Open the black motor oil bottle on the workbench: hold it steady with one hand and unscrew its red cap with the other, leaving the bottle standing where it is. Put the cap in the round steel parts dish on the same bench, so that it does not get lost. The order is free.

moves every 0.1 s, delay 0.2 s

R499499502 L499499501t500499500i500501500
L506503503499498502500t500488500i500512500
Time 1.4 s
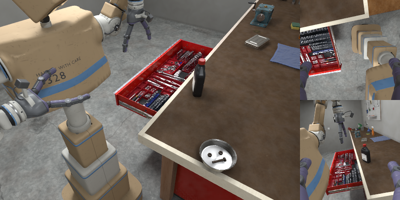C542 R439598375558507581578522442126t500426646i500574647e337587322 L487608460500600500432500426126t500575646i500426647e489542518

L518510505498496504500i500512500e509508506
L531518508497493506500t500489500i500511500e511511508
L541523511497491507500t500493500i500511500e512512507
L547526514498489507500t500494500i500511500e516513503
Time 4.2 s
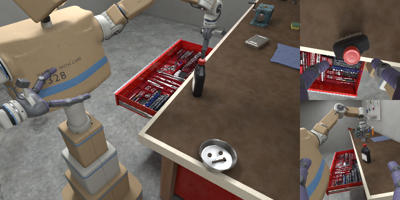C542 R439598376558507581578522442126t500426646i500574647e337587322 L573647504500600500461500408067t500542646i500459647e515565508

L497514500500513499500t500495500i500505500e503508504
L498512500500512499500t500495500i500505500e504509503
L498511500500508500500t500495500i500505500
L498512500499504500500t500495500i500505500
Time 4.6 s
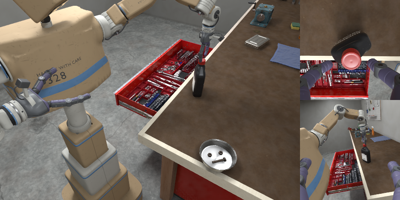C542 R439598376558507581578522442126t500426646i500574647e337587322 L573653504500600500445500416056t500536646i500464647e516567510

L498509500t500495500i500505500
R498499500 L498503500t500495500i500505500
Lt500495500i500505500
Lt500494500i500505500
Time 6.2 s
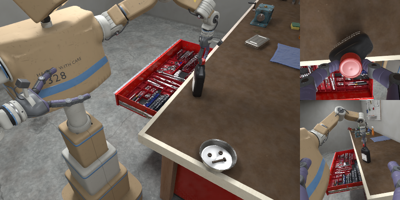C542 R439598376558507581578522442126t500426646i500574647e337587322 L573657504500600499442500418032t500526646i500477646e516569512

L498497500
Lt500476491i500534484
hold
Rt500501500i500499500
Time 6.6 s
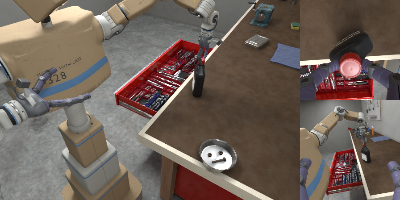C542 R439598376558507581578522442126t500426646i500574647e337587322 L572657504500600499442499418032t500526646i500477646e516569512

R501502502502500504500t500512500i500488500 L497493500
R506507505505500510500 L497486499
R511514508507500517500t500511499i500489499 L494482495
R514519510510501523500t500507499i500490499 L490484490501501500500
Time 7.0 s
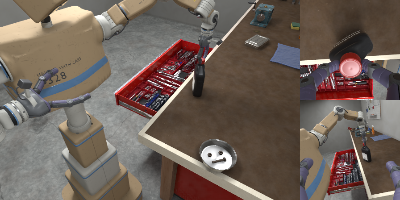C542 R441599377558508581577529443112t500435647i500564647e339587322 L572655504500600499442500418032t500526646i500477646e516568512

R517523510512502527500t500506500i500490500 L485487485501503500500
R519526512513503530500t500505500i500495500 L481491480500504500500
R520526513513504531500t500506500i500496500e536497498 L477494475499505500500
R520527514513505531500t500498500i500495500 L473496470500506500500
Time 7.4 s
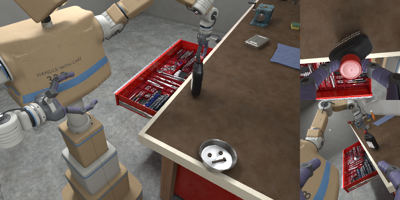C542 R449610381555516582557565450094t500443646i500554647e351586320 L567651498501600500439500420031t500525645i500478646e513563513

R521527514513506532500t500506501i500481499 L468497465500507500500
R521528514512507532500t500502500i500499500 L464497461500508501500
R521527514512508531500t500506500i500496500 L463496459500509501500
R522528515511509532500t500500499i500509500 L462496458499510501500
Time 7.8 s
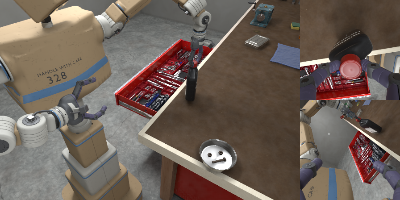C542 R459622387552524582517591462078t500448647i500542646e366587319 L555651484501600500432501427031t500525645i500478646e510559513

R522527515511510531500 L462497458499509501500
R521527516510511531500t500499500i500505500e535506509 L462497458499509501500e504498483
R521527516510512530500e534507511 L463497458500509500500e508504482
R521528515509513530500 L463497458499509500500e511509481
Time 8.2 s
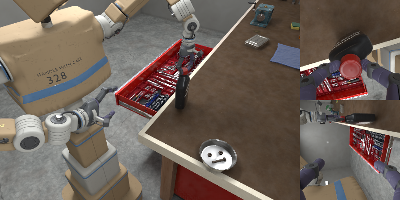C542 R469634393549534580470593479085t500448646i500550647e380590322 L540651466501600500422501437031t500525645i500478646e509556508

R521527516509514529500 L464497460499509501500e511511478
R521527517509515530500 L465496461499509501500e509508473
R520526516508516529500 L468497464500508501500e507506471
R520527517507518529500 L468497465500508501500e504503468
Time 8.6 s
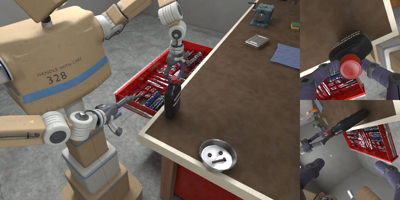C542 R479647400547544577431573501086t500448646i500551647e394594327 L526651450501600500415501448031t500525645i500478646e513559500

R520527517507519529500 L472497469499506501500e502503470
R519525517506519527500 L476496474499505500500e501503475
R518524516505519525500 L481497480499504500500e503509479
R516521515504518522500 L485499485500503500500e507515484
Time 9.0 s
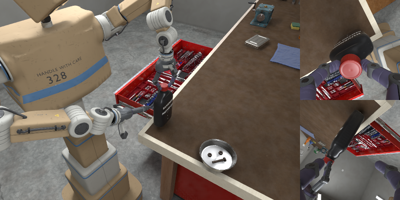C542 R488659407545555570412537528086t500448646i500551647e406599336 L515651437501600500410501456031t500525645i500478646e514560488

R514518513504517518500 L489502489e509519486
R512515511503515516500 L491506491e510520488
R508512508502513513500 L494508495e508517491
R506510507502511510500 L496508498e505512495
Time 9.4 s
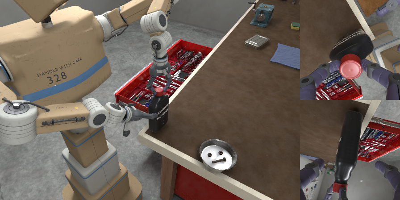C542 R495668412544564563414510550086t500448646i500551647e415603345 L510653431500600500409500458031t500525645i500478646e517567482

R503506505501507506500 L497505500e502506497
R500501502500503502500 L497501500499501500500e500502498
R498498501
L498497500500500500500
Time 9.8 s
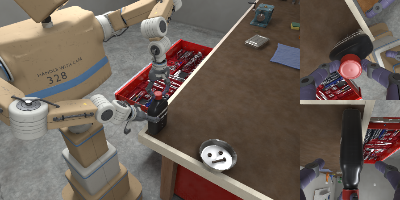C542 R498671414544567560420500560086t500448646i500551647e418605349 L510657431500600500409500459031t500525645i500478646e518570481

hold
hold
hold
hold
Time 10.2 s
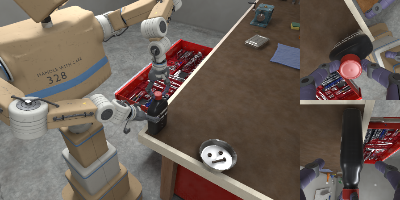C542 R497671414544567559420500560086t500448646i500551647e418605348 L510657431500600500409500459031t500525645i500478646e518570481

R496497500
hold
L498497499
hold
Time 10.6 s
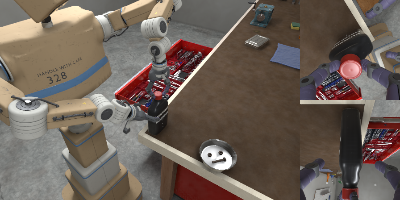C542 R497671414544567559420500560086t500448646i500551647e417604348 L510657431500600500409500459031t500525645i500478646e518570481

hold
hold
hold
hold
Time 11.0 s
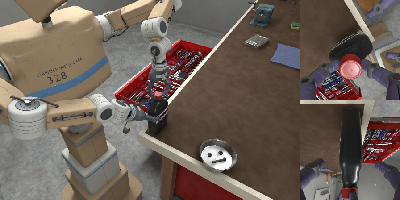C542 R497671414544567559420500560086t500448646i500551647e417604348 L510657430500600500409500459031t500525645i500478646e518570481

R502506507t500507500i500495500 Lt500481493i500527488
R507514514 L497499500t500493498i500511497
R510519518i500495500 L498499501t500501500i500499500
R511520518t500501500i500495500 Lt500503500i500497500
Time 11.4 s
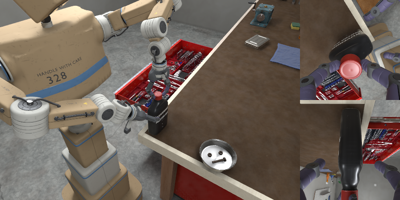C542 R499674417544567560420500559078t500453646i500548647e420607351 L510657430500600500409500459031t500525645i500477646e518570481

R510518517i500495500 Lt500504500i500495500
R508515514t500501500i500495500 L498499500500501500500t500508500i500491500
R506511511t500502500i500495500 L497499500500504500500t500508500
R504507508t500503500i500495500 L497499501500507500500
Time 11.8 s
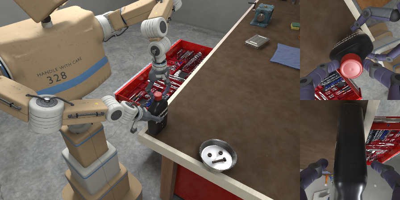C542 R504682424544567560419500559071t500455646i500542647e424613361 L510657431500600500409500459042t500531646i500472646e518570481

R501503505t500505500i500495500 L496499501500510500500t500500501i500498500
Rt500505500i500495500 L496499501500513500500t500498500
Rt500505500i500495500 L496499501500514500500
Rt500505500i500495500 L497499502500513500500
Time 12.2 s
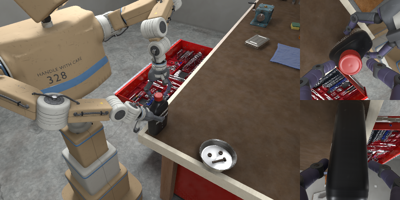C542 R506684426544567560420500559061t500460646i500537647e425615365 L509657431500600500404500472051t500535646i500467646e518570481

Rt500505500i500495500 L497499502500510499500
Rt500499500i500495500 L497499501500508499500
Rt500501500i500499500
Rt500511498i500486497
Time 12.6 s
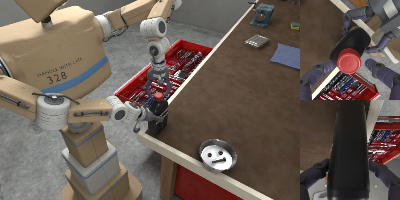C542 R506684426544567559420500560054t500462646i500533647e425615365 L509657432501600500401501488050t500534646i500467646e518569482

Rt500521495i500474492
Rt500527493i500465487
Rt500526493
Rt500526493i500465487
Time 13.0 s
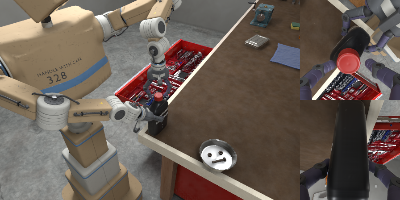C542 R506684426544567559420500560050t500464646i500531646e425615365 L509657432501600500401500489050t500534646i500467646e518569481

Lt500495500i500505500
L499499499500500501500e502506497
L500500497e504510496
L500500497t500495500i500505500e503509495
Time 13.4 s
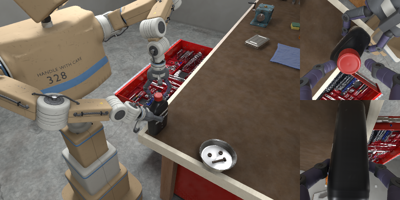C542 R505684426545567559420500560049t500465646i500531646e425615365 L509658431500600500401500489044t500530646i500470646e518570481

L500499498t500495500i500504500e502507496
Li500504500
Lt500499500i500501500
Lt500491497i500513496
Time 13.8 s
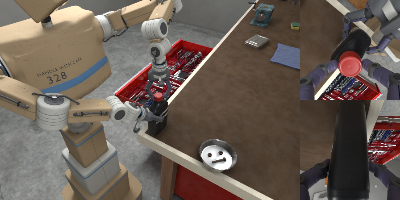C542 R505684426544567559420500560049t500465646i500531646e425615365 L509658430499600500401499489037t500527646i500474647e519572481

Lt500481493i500526490
Lt500475490i500534485
R498499500500500500500 Lt500477491
Lt500476491
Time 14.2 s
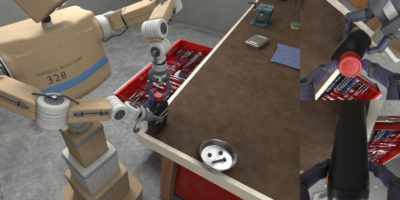C542 R505684426544567560420500560049t500465646i500531646e425615365 L510658430499600500401499489033t500525645i500476646e519572481

hold
L498498500500499500500
L498498500501488500500
L498498500501475500500
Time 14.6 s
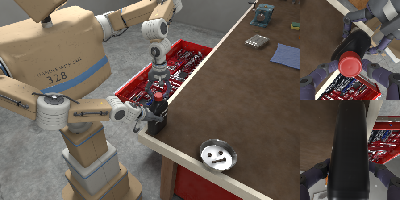C542 R505684426544567560420500560049t500465646i500531646e425615365 L509658430499600500401499488032t500525645i500476646e519572481

L498498500500461500500
L498498501500452500500
L498498501500448500500
L498498500500447500500
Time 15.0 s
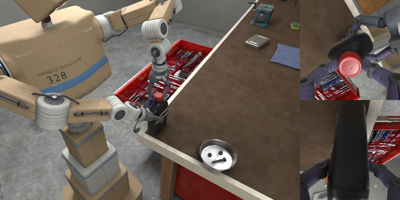C542 R505684426544567560420500559049t500465646i500531646e425615365 L509658430499600500419499441032t500525645i500476646e519572481

L498498500500447500500
L498498500501448500500
L498498500501447500500
L498498500500447500500
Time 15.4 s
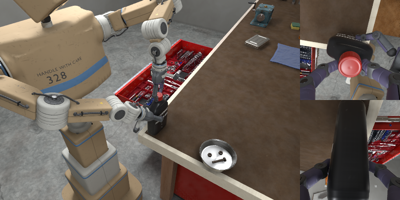C542 R505684426544567560420500560049t500465646i500531646e425615365 L509658430499600500482500402032t500525645i500476646e519572481

L498498500500448499500
L498498500500448500500
L498498500500447500500
L498498500500447500500
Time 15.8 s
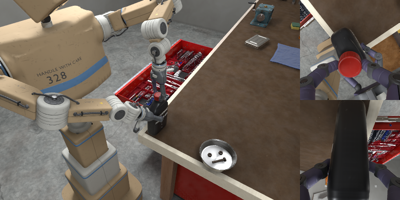C542 R505684426544567560420500560049t500465646i500531646e425615365 L509658430500600500555500417032t500525645i500476646e519573481

L498498500501448500500
L498498500501447500500
L498498500500447500500
L498498500500447500500
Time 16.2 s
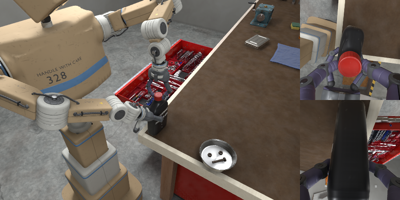C542 R505684426544567560420500560049t500465646i500531646e425615365 L509658430499600500598501478032t500525645i500476646e519573480

L498497500500448500500
L498497500500447500500
L498497500500447500500
R498498500 L498497500500448500500
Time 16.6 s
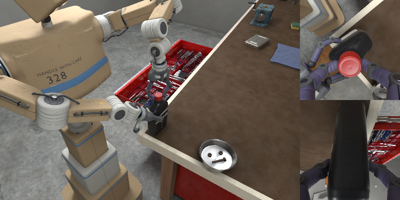C542 R506684426544567560420500560049t500465646i500531646e425615365 L509657430500600500585500552032t500525645i500476646e519573480

L498497499500447500500
L498497499500447500500
L498497500500448500500
L498497500500450500500
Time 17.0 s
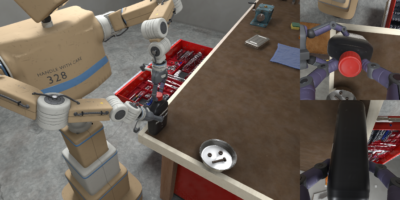C542 R506684426544567560420500560049t500465646i500531646e425615365 L509657430500600500525500597032t500525645i500476646e519573480

L498496500500461500500
L498493500500476500500
L497488500500489500500
L497484500
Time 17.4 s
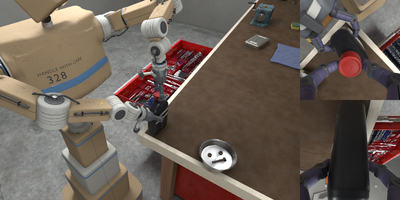C542 R506684426544567560420500560049t500465646i500531646e425615365 L510656430500600500470500595032t500525645i500476646e519572480

L498482500
L498485500
L498491500
hold
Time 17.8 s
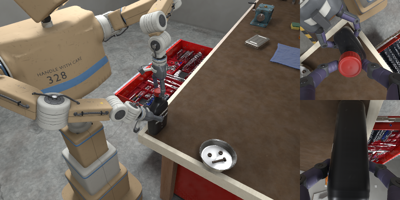C542 R505684426544567560420500560049t500465646i500531646e425615365 L509650430500600500467500594032t500525645i500476646e518569481

hold
Rt500519495i500472491 L508493498496505499500
Rt500507499i500490498 L520487495491510498500e499493520
Rt500499500i500501500 L531484492485515497500e498491530
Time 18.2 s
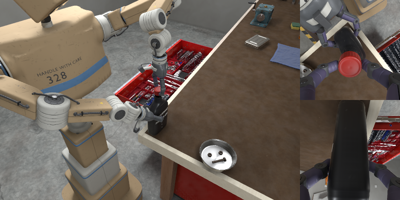C542 R505684426544567560420500560049t500465646i500531646e425615365 L511649430500600498469502595032t500525645i500476646e518568483

Rt500497500i500503500 L537486488482519495500e501499533
Rt500495500i500504500 L541489483481523491500e505508527
R498498499t500483500i500518500 L544492479482525487500e506513520
R494493494t500481500i500523500 L544494476483526482500e506515514
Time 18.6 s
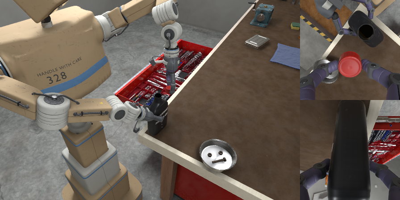C542 R506684426544567559420500560056t500462646i500535646e425615365 L526643424503597474496526596032t500525645i500476646e518567496

R490487489t500487500i500517500 L543496475485527479500
R485479482t500496500i500507500 L542496474487528475500e504509504
R481473478 L541496475489527472500e503506499
R480466476 L539495475491527470500e504508495
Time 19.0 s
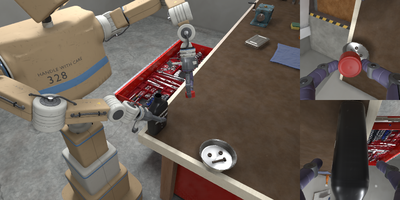C542 R503680422545567559420500560093t500445646i500554647e423611358 L546642413513586451542540581032t500525645i500476646e520572500

R479462475 L537495475494525469500e505511491
R481458477 L533496477497521471500
R482458479 L527498479498517474500
R484460482 L519499483500513479500
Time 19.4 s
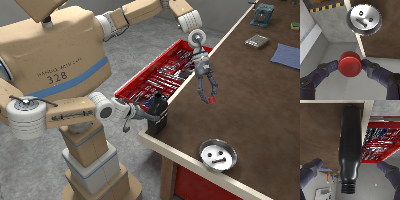C542 R495665412545567559420501560092t500445646i500554647e415601345 L563640402526573437580521556032t500525645i500476646e521575497

R486462484 L513500487500510484500
R488466487 L506500492500506491500
R490472489e490480494
R492477492 L498498500500500499500
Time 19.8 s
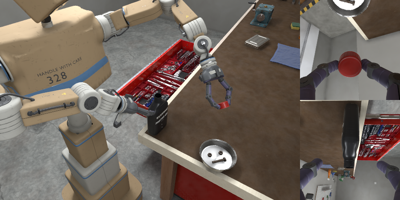C542 R490649405545567559420500560092t500445646i500554647e408591338 L570640396532566432590501543032t500525645i500476646e522577493

R493482493
R495489496
hold
hold
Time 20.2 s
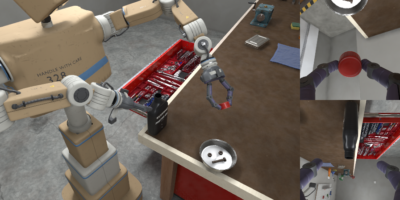C542 R488642402544567559420500560092t500445646i500554647e405586337 L570640396532566432590500543032t500525645i500476646e522577493

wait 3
L497498500
hold
hold
R498499500
R498502500 L498500500
R498506500e502515500 L498505500e500506495
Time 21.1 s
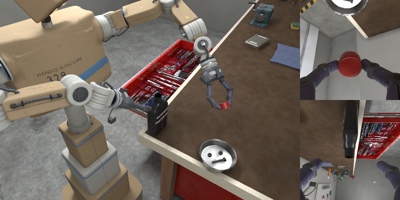C542 R488642402544567560420500560092t500445646i500554647e405586337 L570640396532566432590500543032t500525645i500476646e522577493

R498511500e502523499 L498511500e499510494
R498515500e502527500 L497516500e499515494
R498519500e502528500 L497519500e499518495
R498524500e502531500 L498524500e500521494
